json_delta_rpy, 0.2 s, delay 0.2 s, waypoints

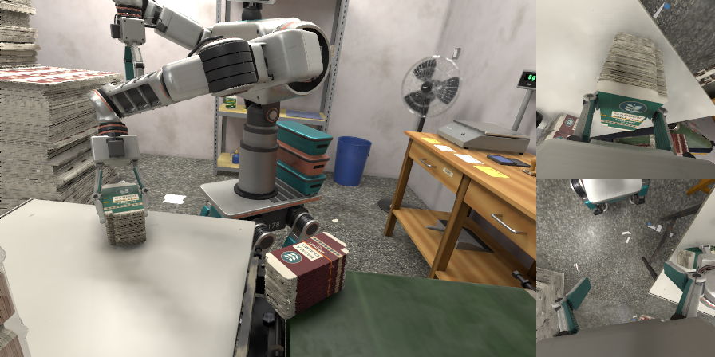R 495 2 286, 0 0 -100, 0 100 0, 144. L 600 339 37, 4 50 -87, -100 7 0, 75. Camera 673 1030 413, -52 -76 -38, -84 53 9

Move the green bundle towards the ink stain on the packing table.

{"right": {"position": {"x": -0.1, "y": 0.1, "z": -0.1}}, "left": {"position": {"x": -0.1, "y": -0.8, "z": -1.0}, "rotation": {"roll": 0.2, "pitch": 0.1, "yaw": 0.8}, "grip": 0.79}}
